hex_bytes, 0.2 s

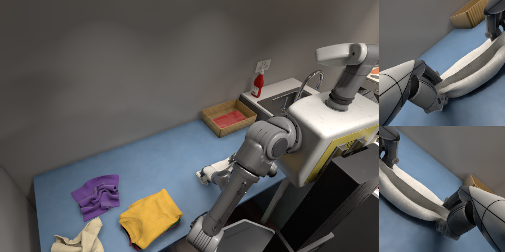R 325 1059 857, -9 99 13, -56 -16 81, 7, tips 17 43 132, 25 65 135, 6 67 135, -11 63 132. L 165 1059 761, -7 99 14, 46 16 -87, 5, tips 18 -45 132, 25 -65 135, 7 -66 134, -11 -63 132. Base. Camera 1081, 4 66 75, 100 -5 0

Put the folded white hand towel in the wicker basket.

8018197828247FC804FFF8008008008008008008008008008008008007FD7E878F7F47F9819FEB8008008007FE80D802800800800800800800800800800
